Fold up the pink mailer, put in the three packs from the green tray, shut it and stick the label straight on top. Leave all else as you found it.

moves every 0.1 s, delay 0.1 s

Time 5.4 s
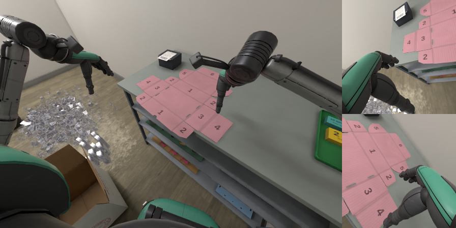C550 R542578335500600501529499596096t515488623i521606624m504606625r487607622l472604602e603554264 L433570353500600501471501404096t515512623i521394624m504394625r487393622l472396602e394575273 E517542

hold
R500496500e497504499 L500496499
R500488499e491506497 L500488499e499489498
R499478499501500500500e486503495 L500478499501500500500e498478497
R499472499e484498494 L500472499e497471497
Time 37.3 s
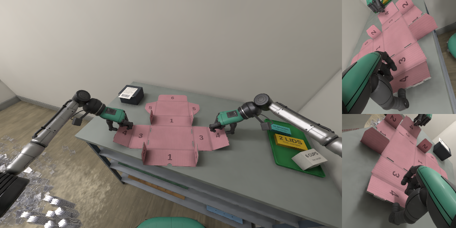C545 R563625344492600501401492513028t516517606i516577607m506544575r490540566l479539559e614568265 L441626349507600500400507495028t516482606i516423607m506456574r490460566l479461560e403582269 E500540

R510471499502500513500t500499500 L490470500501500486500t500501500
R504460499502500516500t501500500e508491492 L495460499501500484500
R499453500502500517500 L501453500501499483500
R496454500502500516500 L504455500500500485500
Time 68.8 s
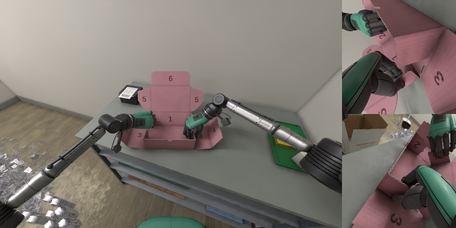C545 R528628341499599486400498494000t515541624i521553626m504554625r488547621l472550610e596572282 L473619359497561579400492503000t515459624i520447625m504447626r487449622l472451610e403590257 E500540

hold
L500509494503497502500t503477490i500511496m501508496
L501515487505495503500t502479491i500510496
L501520482504495503500t502481492i500509496m501507496
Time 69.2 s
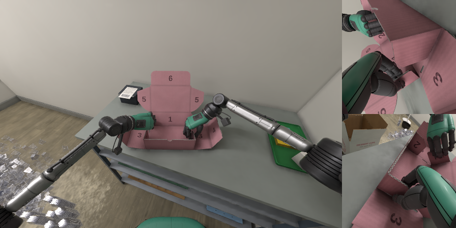C545 R528628341499599486400498494000t515541624i521553626m504554625r488547621l472550610e596572282 L473620357494557582401490500000t514460624i521447625m504448626r487449622l472451610e403592253 E500540

L499522483t502482493i499508497m501506497r501504498
Rt501514495 L498521490499498501500t503482493r501503499
L498518498498498500500m500505498
L498517504498497499500t505483494i500507497m500504498r500502499
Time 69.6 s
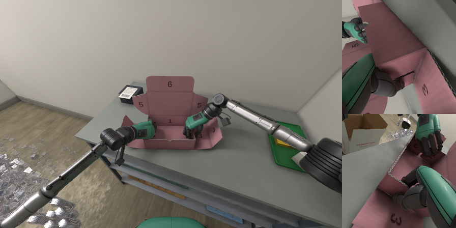C545 R528628341499599486400498494000t515541624i521553626m504554625r488547621l472550610e596572283 L474624352491555583401489497000t513460624i520447625m504448625r488450621l472451610e404595247 E500540

L497517506497498498500
L497517505t504483494i500508497m500505498r500501499
L497515505
L497514505499499501500
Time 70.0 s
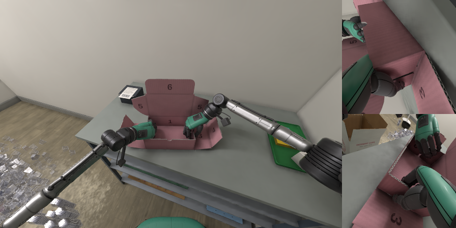C545 R528628341499599487400498494000t515541624i521553626m504554625r488547621l472550610e596572283 L474626353492556582400491496000t513461624i521447625m504448625r487449621l472451610e404595248 E500540

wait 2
R501507500t500507498i500494498m500498499 Lt506474488i499512495m501507497
Rt500499500i500499500m500499500 Lt508462479i499519491m501511495r501504498
Ri500501500m500501500r500501500l500501500 Lt508461478i499519490
Rt500499500i500502500m500502500r500502500l500502500 Ll501501499
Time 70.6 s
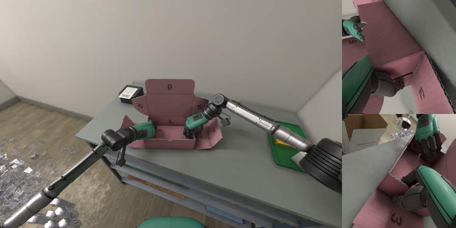C545 R528629341499599486400498494001t514538625i521554626m504554625r488547621l472550610e596572283 L474626353492556582400491496000t512460624i520448625m502449625r488450621l472451610e404595248 E500540

Rt500499500i500502500m500503500r500503500l500503500
Rt500498500i500503500m500504500r500504500l500504500
Rt500492500i500511500m500507500r499512500l500511500
Rt501490499i500507499r499517500l500513500
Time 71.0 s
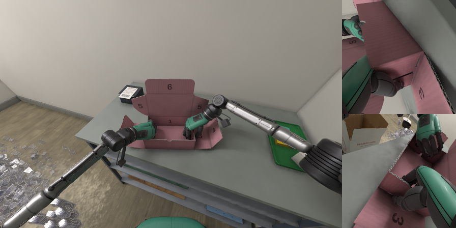C545 R528630341499599486400498494004t514538624i521557626m504557625r488550621l472554610e596573282 L474626353491556583400491496000t512460624i520448625m501449625r488450621l472451609e404595247 E500540

Rt501489499r500513500l500510500
Rt501491500i500500499r500505500
R501494502502500500500t500490500i500503500m500505500r500503500l500505500 L497512505500499501500
R501480502506501499500t500487500i500506500m500509500r500506500l500507500 L497510506503499501500
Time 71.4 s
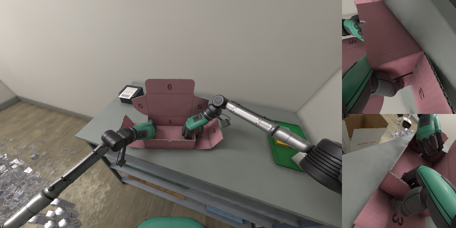C545 R528630340499599486400498494018t515529623i521563625m504562625r487564621l472565610e596573282 L474626353491555583401491496000t512460624i520448625m501449625r488450621l472451609e404595247 E500540

R501469503512502499500t500493500i500506500e521486491 L497510506503499500500
R500467502516504500500t500494501i500510500m500510500r500510500l500510500e525484487 L497510505502499500500
R501468503517506500500t500492501i500513500m500512500r500513500l500513500
R502468507518506501500t500487501i500517500m500515500r500514501l500516499
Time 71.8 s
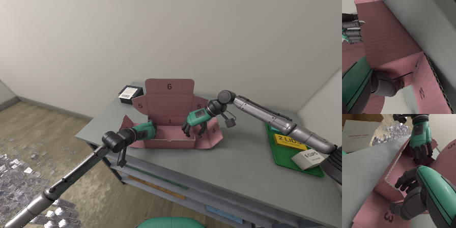C545 R529618341500600504400500498039t515519624i521572625m504573625r487573621l472575610e603568279 L474626353491553584401491495000t513460624i520448625m501449625r488449621l472451609e405595246 E500540

R505468511515505503500t500484500i500518500m500517500r500517500l501514498 L497510504
R510472510510504506500t500482500i500518500m500517500r500517500l501513497
R517478507503503510500t500482499i500516500m500518500r500519500l500512496
R523484503497501514500t500485498i500511499m500515500r500516500l500511495
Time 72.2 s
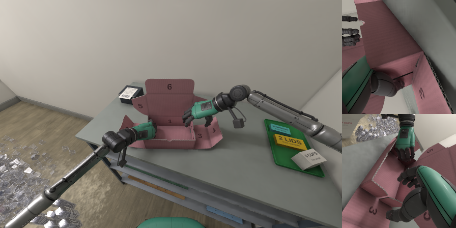C545 R532606345496597523400495505080t515499624i521595626m504594625r487594622l473594607e611564273 L474626353491554584401491495000t513460624i520448625m501449625r488449621l472451609e405595247 E500540

R527487502493499517500t500491499i500508499l499509495
R527489501492498518500
R525491501492499519500
R523494501494500519500
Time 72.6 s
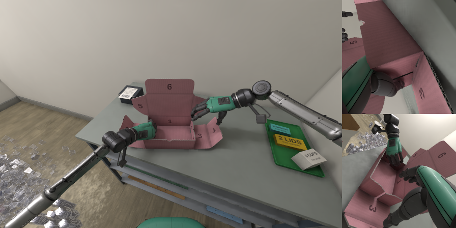C545 R543599344470594514405469505096t515488623i521605624m504606625r487607622l473601604e616564265 L474626353491554584401491495000t513460624i520448625m501449625r488449621l472451609e405595247 E500540

R520497502496500519500
R518500502498500519500
R516501502498500519500e499509493
R516502502498500519500
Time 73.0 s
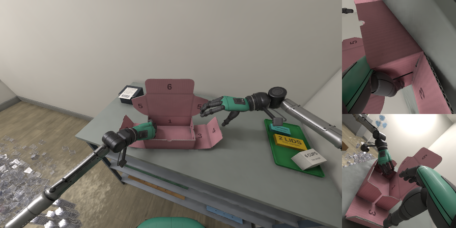C545 R549598344448585511415448506096t515488623i521605624m504606625r487607622l472601604e616567262 L474626353491554584401491495000t513460624i520448625m501449625r488449621l472451609e405595247 E500540

R515503503498501519500
R513506502498501518500
R507518502498500513500e487522500
R498536502499500507500e482525503
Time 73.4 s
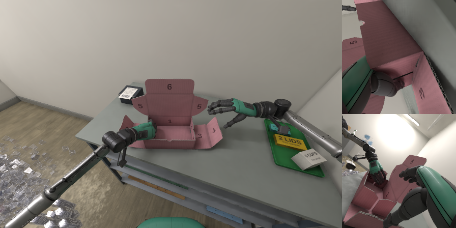C545 R554600344427568510432427508096t515488623i521605624m504606625r487607622l472601604e613574260 L473626354491554584401491495000t513460624i520448625m501449625r488449621l472451609e405596247 E500540

R486549502
R476548502
R476536501
R486519501
